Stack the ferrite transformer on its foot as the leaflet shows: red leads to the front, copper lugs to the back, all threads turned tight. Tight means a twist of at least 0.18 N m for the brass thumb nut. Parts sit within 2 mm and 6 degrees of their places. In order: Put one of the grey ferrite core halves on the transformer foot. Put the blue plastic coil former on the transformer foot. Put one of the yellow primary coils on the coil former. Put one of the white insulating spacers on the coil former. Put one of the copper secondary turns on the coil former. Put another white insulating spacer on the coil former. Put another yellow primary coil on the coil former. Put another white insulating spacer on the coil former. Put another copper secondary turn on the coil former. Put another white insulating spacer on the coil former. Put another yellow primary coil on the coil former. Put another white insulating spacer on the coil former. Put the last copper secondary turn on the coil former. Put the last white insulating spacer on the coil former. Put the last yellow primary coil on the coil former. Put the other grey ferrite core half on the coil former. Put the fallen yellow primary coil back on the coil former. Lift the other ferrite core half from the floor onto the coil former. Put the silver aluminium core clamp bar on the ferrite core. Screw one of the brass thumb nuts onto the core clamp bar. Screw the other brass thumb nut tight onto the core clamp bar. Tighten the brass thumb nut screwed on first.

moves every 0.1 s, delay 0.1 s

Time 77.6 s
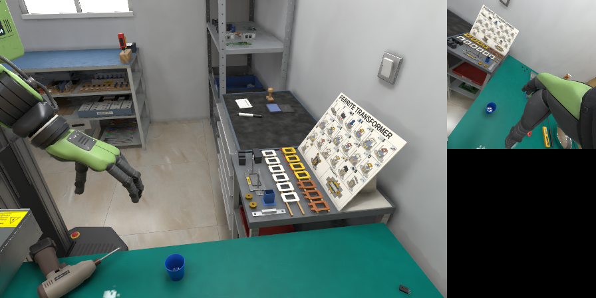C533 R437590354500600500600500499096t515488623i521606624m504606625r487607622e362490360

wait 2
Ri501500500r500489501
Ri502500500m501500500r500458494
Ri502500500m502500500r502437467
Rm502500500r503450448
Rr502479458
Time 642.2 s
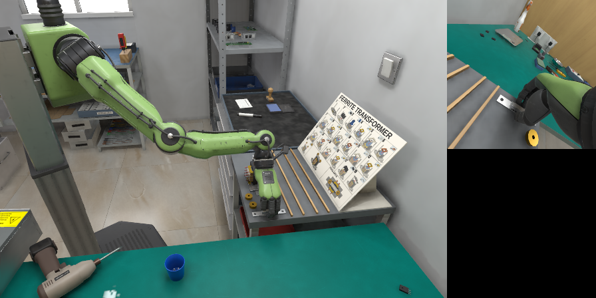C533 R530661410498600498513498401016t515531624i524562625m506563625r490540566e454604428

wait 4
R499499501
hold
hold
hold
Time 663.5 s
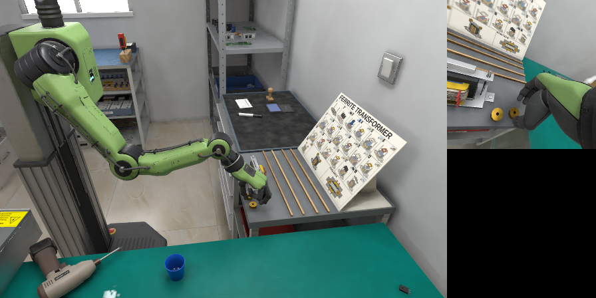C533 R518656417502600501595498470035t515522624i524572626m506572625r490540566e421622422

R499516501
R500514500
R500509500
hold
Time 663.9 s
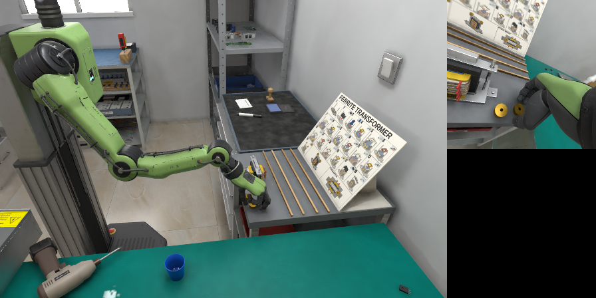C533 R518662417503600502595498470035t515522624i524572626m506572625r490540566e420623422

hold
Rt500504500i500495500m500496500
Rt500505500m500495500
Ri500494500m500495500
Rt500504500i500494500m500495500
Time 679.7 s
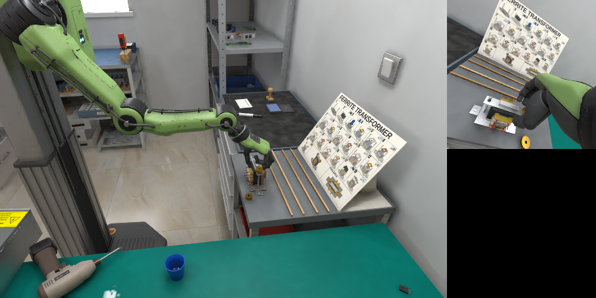C533 R521642445502600506600498493033t515524624i523570625m507573627r490540566e423592437

R497501472497503500500
R499502465496503501500t499500500m498492497
R506502473497502501500m499491497
R520501492i499493500m500498499
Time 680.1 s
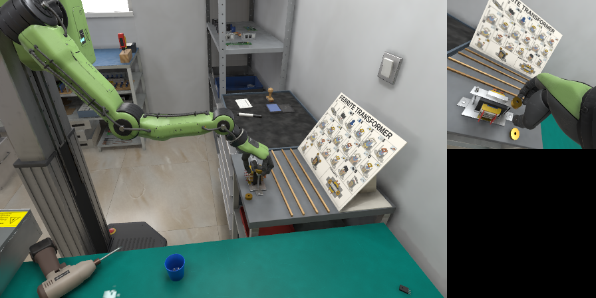C533 R522642434502600501599498490032t515524624i524572625m506569625r490540566e423591432

R522499514502499500500i500498500
R509499531504498500500m500501501
R491500531504497500500
R479499522t507505500m500501500
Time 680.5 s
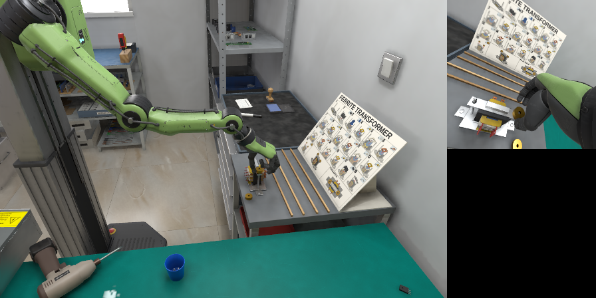C533 R526642444502600505600498493033t513522624i524570625m506569625r490540566e427588437

R479500501500500500500t503503500
R489500484498502500500t501501500
R498501472496503500500
R500502465496503500500m498491498
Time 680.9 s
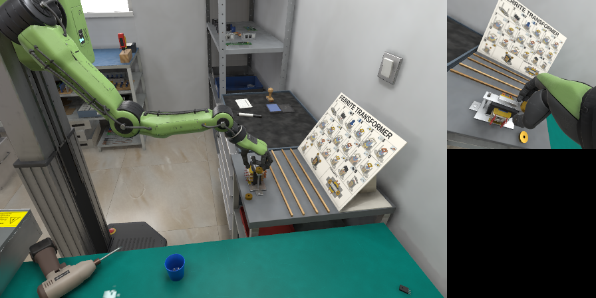C533 R521642440503600503600497492035t516524624i524572626m507577626r490540566e422592435

R506501474497503501500m499491498
R519501492500501501500i498494499m500497499
R522499514502499500500m500501500
R508500531503497500500i500499500
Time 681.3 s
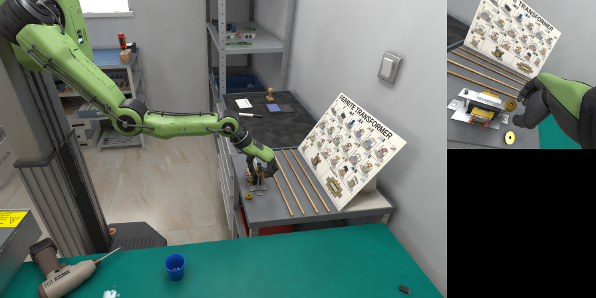C533 R527642436502600503600498490030t514523624i523569625m506568625r490540566e429587434

R491500531503497500500t501500500i500501500
R480499522503498499500t506505500
R479500502500500500500
R489500484498502500500t500501500
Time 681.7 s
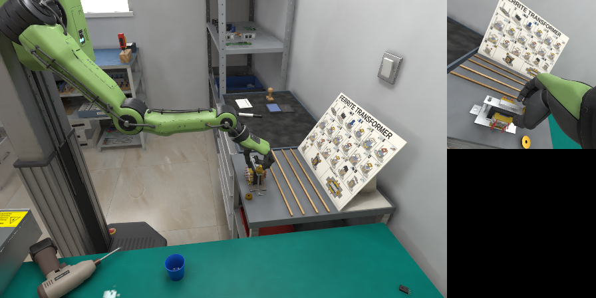C533 R521642445502600506600498493032t516524624i523570625m506573626r490540566e423592437

R498501471497503500500
R500502465496503500500m499492498
R506501474497502501500m499491498
R519500492i499494500m500497500
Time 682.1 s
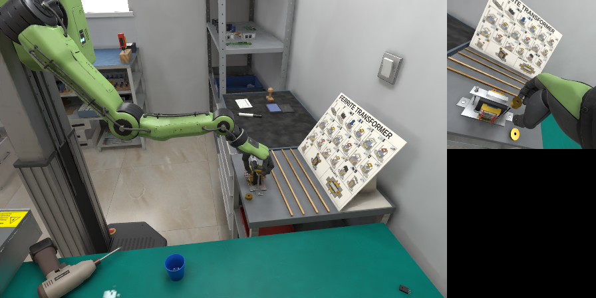C533 R522642434502600501599498490031t515524624i523572625m506569625r490540566e423591432

R522499514502499500500m500500501
R509500531504498500500i500499500
R495500525503498500500m500501500
R491499504500500499500t507505500
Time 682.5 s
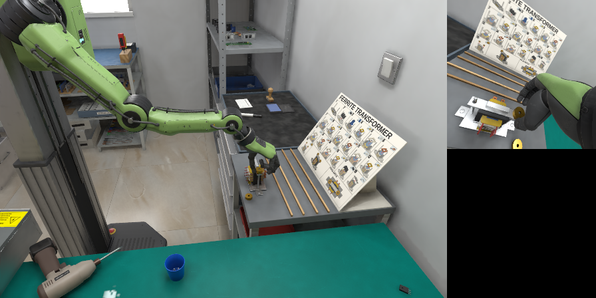C533 R526642443502600505600499492032t513522625i523569625m506569626r490540566e428588436

R492500488t502502500
hold
hold
hold
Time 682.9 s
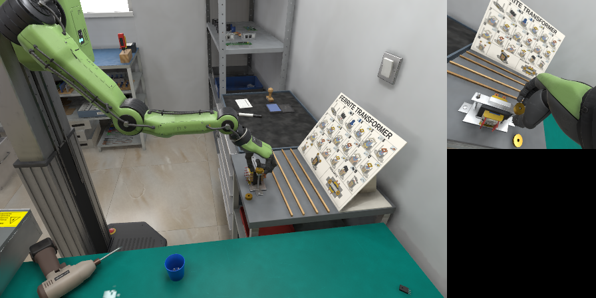C533 R524642439502600504600498491031t515524625i523569625m506570625r490540566e426590435

hold
hold
R497500512501499500500
R495500522503498500500
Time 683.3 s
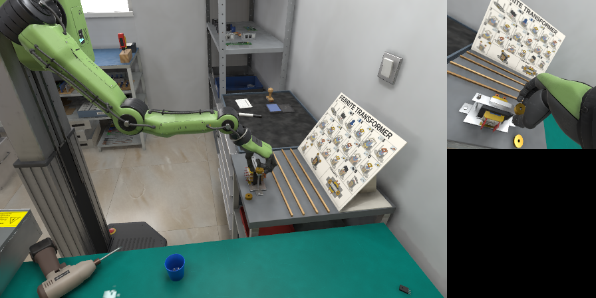C533 R524642442502600505600498492031t515524625i523569625m506570625r490540566e425590436

R491500517
R490499504
R492500488498501500500
R498500474497502500500
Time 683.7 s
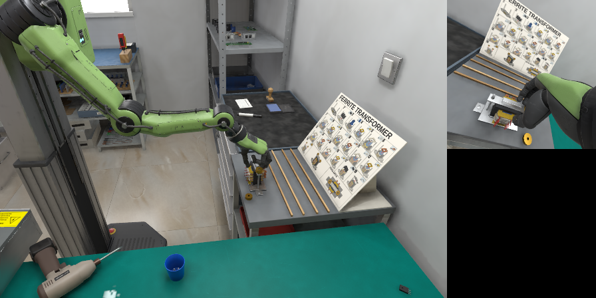C533 R521642445503600506600498493033t515524625i523569625m507573626r490540566e422593437

R500502465496503500500
R501502466496503501500m498491498
R512501482
R524499504501500500500m500499500
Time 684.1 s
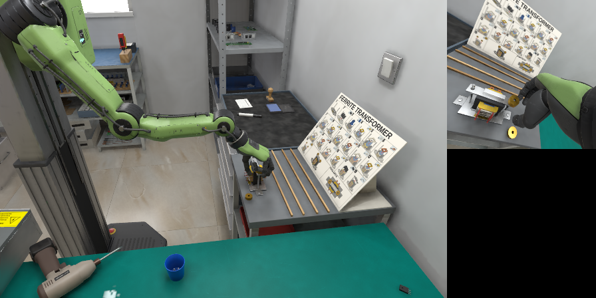C533 R522643433502600501599498490031t515524625i524571625m506569625r490540566e422592432

R517499524503498500500m500501500
R500501534504497500500
R484499528
R477498512502499499500t505505499
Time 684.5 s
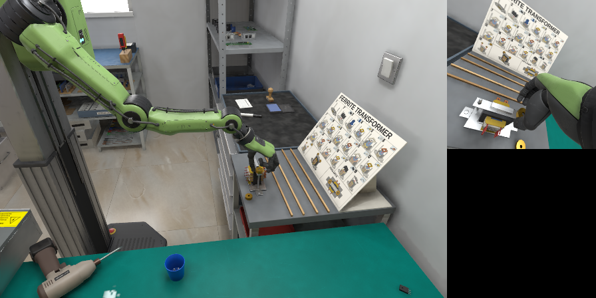C533 R525642445502600506600498493032t514523625i523569625m506570625r490540566e426589437

R483500492499501500500t501502500
R494501477497502500500
R500502468496503501500t499500500m499494499
R501502468496503501500m499490498
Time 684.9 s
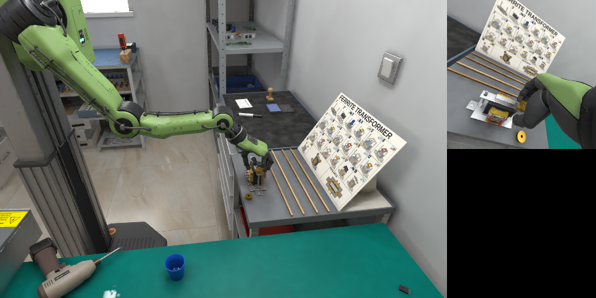C533 R522642439503600503600497491034t515524625i525574626m506573626r490540566e422592434

R512501482
R524500503501500500500m500499500
R517499524503498500500m500501500
R500500534504497500500m500502500
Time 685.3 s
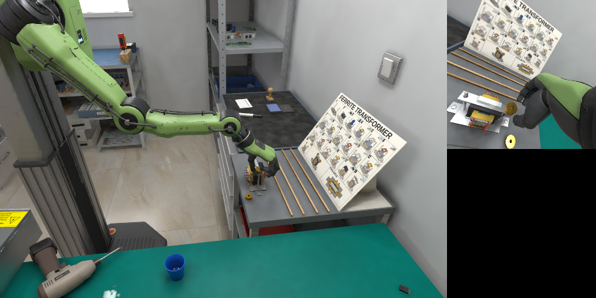C533 R527642436502600502600498490031t513523624i523570625m506568625r490540566e428587433

R484500528t506502500
R477499513502499499500t506505500
R483500492499501500500t502501500
R495500477497502500500
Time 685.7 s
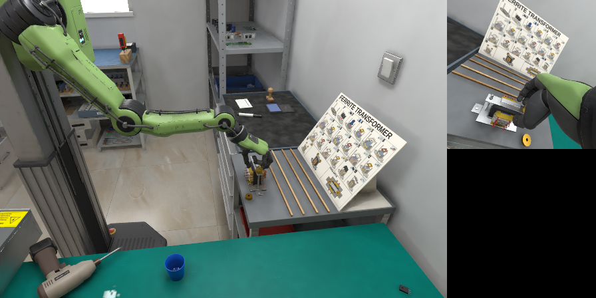C533 R521642445503600506600497493033t516524624i523569625m507575626r490540566e422592437

R500502467496503501500t499500500m499494499
R501502467496503501500m498490498
R512501482
R523499503501500500500m500499500
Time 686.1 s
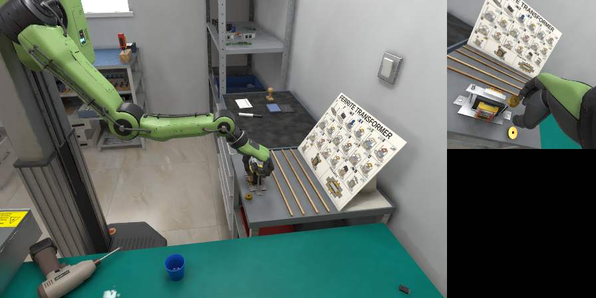C533 R523643433502600501599498490030t515524624i523570625m506568625r490540566e425590432

R517499524503498500500m501502500
R502501532503497500500
R492500516m500501500
R491498495499501499500t506506500
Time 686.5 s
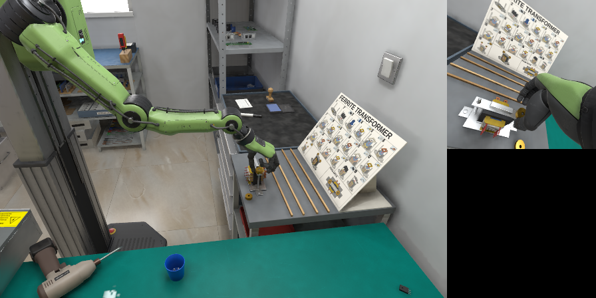C533 R526642443502600504600498493032t514522624i523569625m507570625r490540566e428588436

R494500488t502502500
hold
Rt500499500
hold
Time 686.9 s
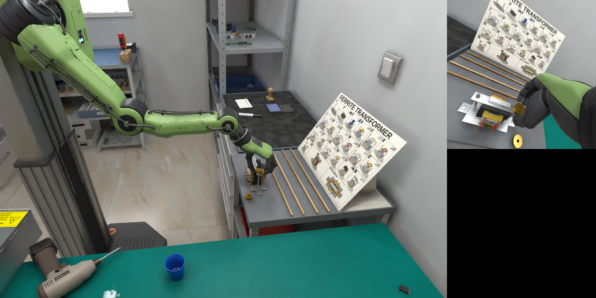C533 R525642439502600503600498492030t515524624i523569625m506570625r490540566e426589435

hold
hold
R499500501497495500500t500498500i500502500m500502500
R499501502492489500500
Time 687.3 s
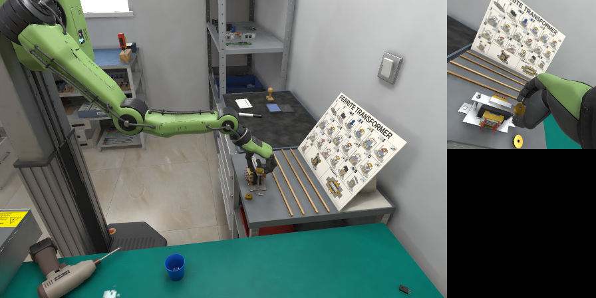C533 R524642440502600502600498494032t515523624i523570625m506570625r490540566e426589435

R499501503488483499500
R499501504485479499500
R498501503484479499500
R499500502486481499500
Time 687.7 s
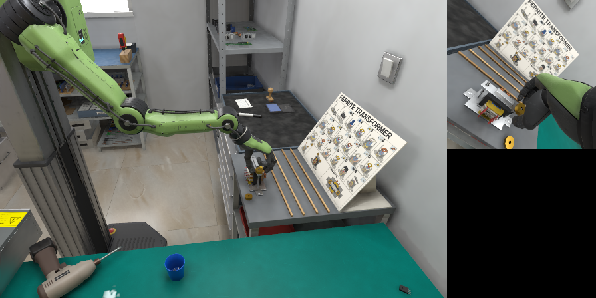C533 R524643440505599485598498520035t515522625i523571625m506572625r490540566e426590436

R500500502490486499500
R501500502494491499500
R500500501497496499500
hold
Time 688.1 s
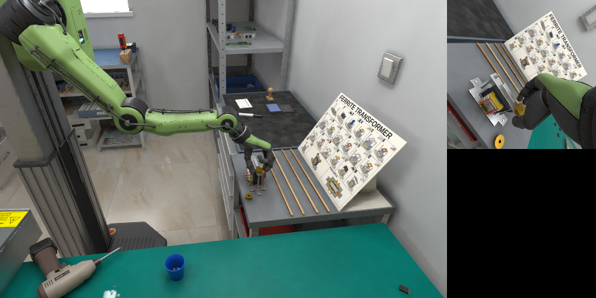C533 R524643440511596473593500538035t515522625i523571625m506572625r490540566e425590437

hold
hold
Rt500506500i500495500m500495500
hold
Rt500506500i500495500m500495500
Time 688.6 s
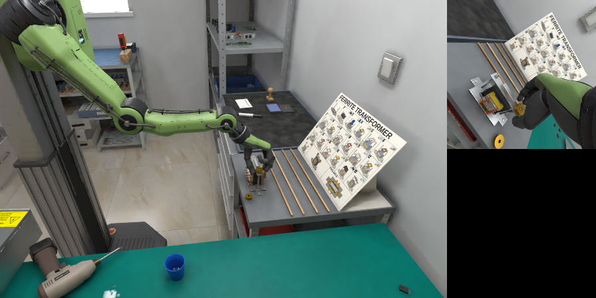C533 R524643440511596473593500538030t515524625i523569625m506569625r490540566e425590437

Rt500505500i500495500m500495500
Rt500505500i500495500m500495500
Rt500499500i500495500m500495500
Ri500495500m500501500
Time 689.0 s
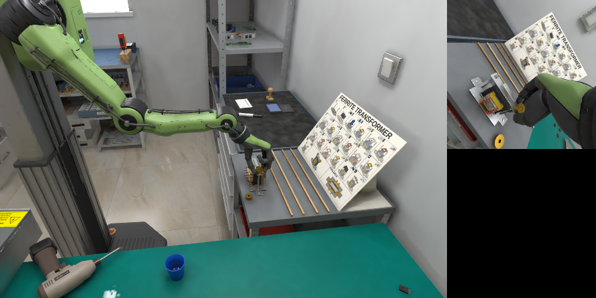C533 R524643440511596473593500538020t515528625i524563626m506564626r490540566e425590437

Rt500510498i500497499m500497499
Rt502526492i499492497m500490496r500500497
Rt504537484i497485494m499484493
R501500500501502501500t504538482i497483493m499483491r500500497
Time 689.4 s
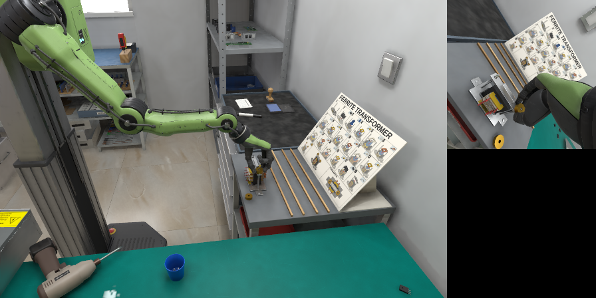C533 R524643440511596473593500538017t516530625i524561625m507563625r490540564e425590437

R502500500504506501500i497482493m499481491r500500497
R502499499508511501500r500500497
R502499498511515502500r500500497
R502499497513518502500r500500497
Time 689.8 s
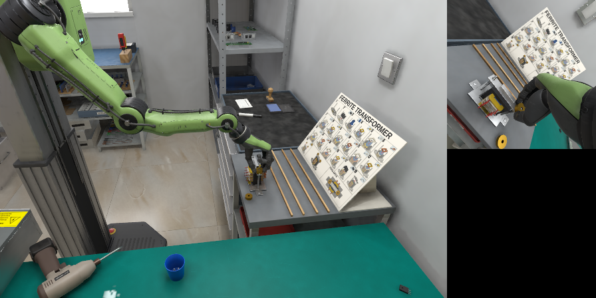C533 R524643440506598480596499527016t515531624i524561625m507563625r490540561e426589437

R501499497514520501500
R501500497514520500500r500501498
R501500497514520500500
R500500497514520499500
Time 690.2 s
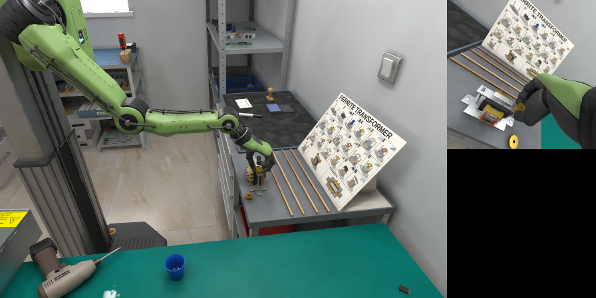C533 R524643440502600500600498497015t516531624i524560625m507563625r490541558e426589435

R500500497514520499500r500501499
R500500497513518499500
R499500498511516498500
R499500497509513498500r499501499
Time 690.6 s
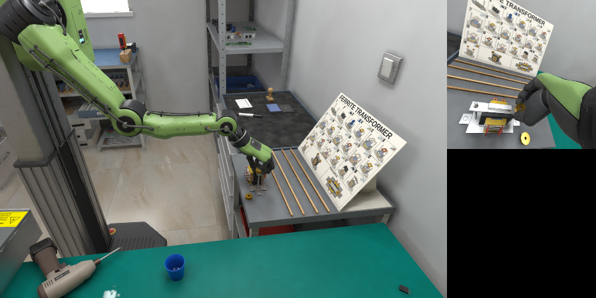C533 R524643440506598519595500470015t516531624i524560625m507563625r490542557e424591434

R499500498507510499500
R499500498505506499500
R499500499502503500500
hold
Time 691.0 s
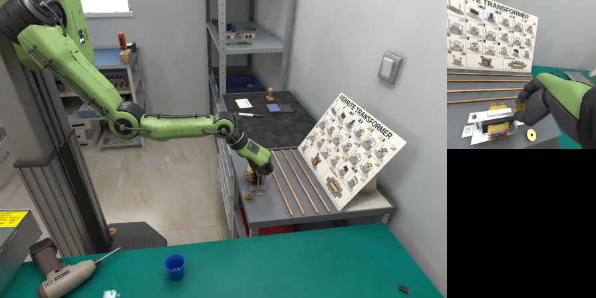C533 R524643440511596527591501458015t516531624i524560625m507563625r489543556e423592433

hold
Rt501520493i499491497m499490496
Rt500501500i500500501m500499500
Rt500499500i500502500m500501500
Rt500498500i499503500m500503500
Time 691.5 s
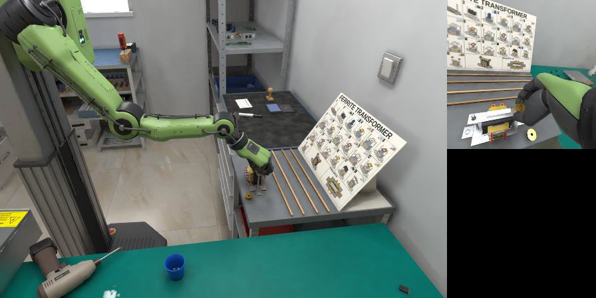C533 R524643439511596527590502457018t516529625i524561626m508563625r489543556e423592433

Rt500497499i499503499m500504500
R500500501t499493499i500507499m500508500r500499502
Rt499491499i500512499m499509500r500499505
Rt499493500i500509500m499506500
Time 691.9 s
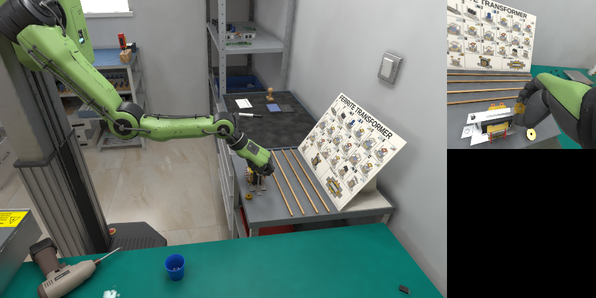C533 R524643439511596527591502458034t516522624i524570625m507572625r489542558e423592433

Rt499497500r501499506
Ri500500501r501499505
R500496500t500501500r500499504
R500488500i500499500
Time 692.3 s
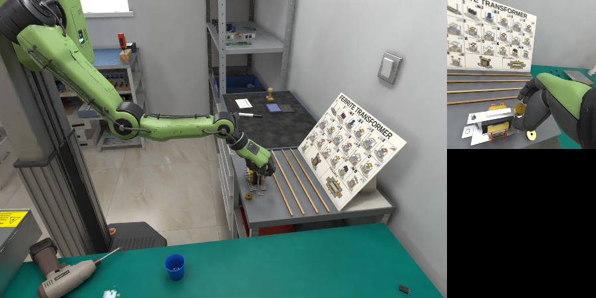C533 R524642439511596527591502458040t515519624i524574626m507574625r490541565e423592433

R497485497497498500500
R492486491493494501500r500500501
R487499485489491502500
R484518481486487502500
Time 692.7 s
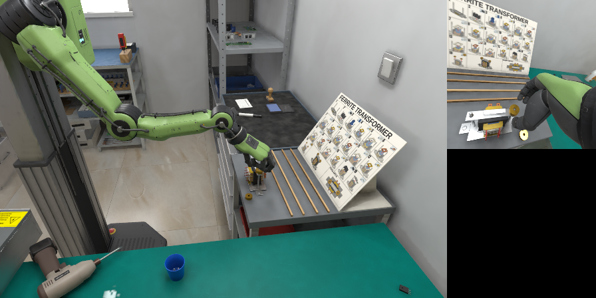C533 R521638435508598519594499465039t515520624i523573625m507574625r490541566e420593431

R484532481486486502500
R488536485488487502500
R493530491491490502500
R497522497495494501500
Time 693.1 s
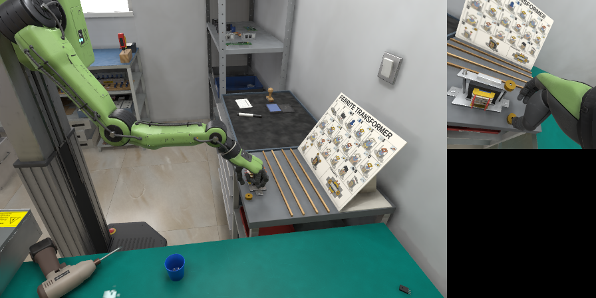C533 R516652428503600502599498483039t515520624i523573625m507574625r490541566e417595429

R499512500498497501500
hold
R500500500
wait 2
R500508499t500502500i500499500
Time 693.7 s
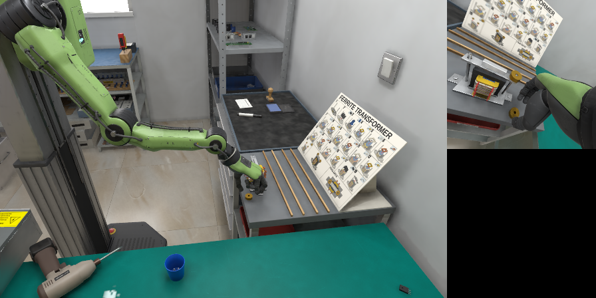C533 R515655428502600500599498486039t515520624i523573625m507574625r490541566e418595429

R500516499t500507499i500497499m500497499r500500499
R500517499500499500500t500502500i500499500m500499500r500499500
R501514500t500507499i500496500m500496500r500500498
R500508500t500501500i500500501m500500501r501500500
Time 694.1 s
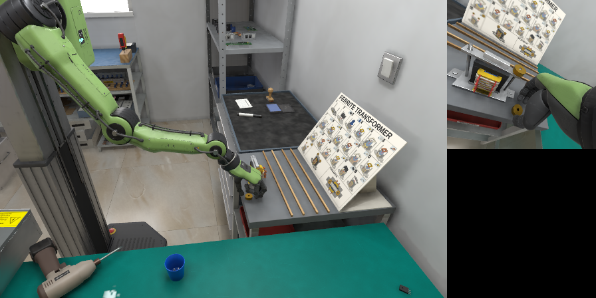C533 R515660428502600500599498487033t515524624i523572625m507572624r490540566e419594429

Rt500497501r500500501
R500500500
hold
hold
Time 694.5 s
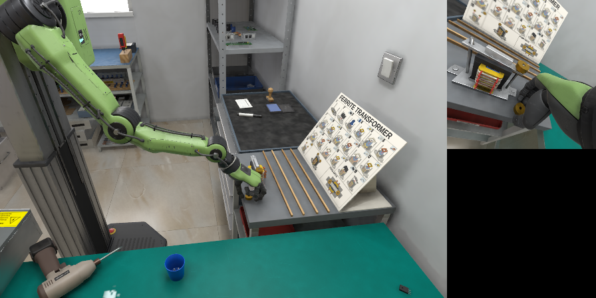C533 R515662428502600500599498487035t515522625i523571626m507572625r490540566e420593429

Rt500505500i500494500m500496500
Rt500506500m500495500
Rt500506500i500493500m500495500
Rt500505500i500493500m500495500
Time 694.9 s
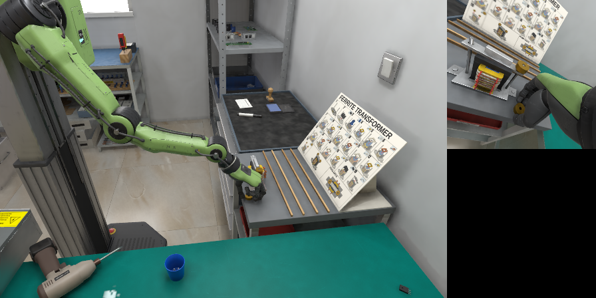C533 R515662428502600500599498487025t515527625i524565626m507568625r490540566e420593429

Rt500505500i500493500m500495500
Rt500500499i500498500m500495500
Rt500500499i500500499m500495500
Rt500506498i499495498m500498499
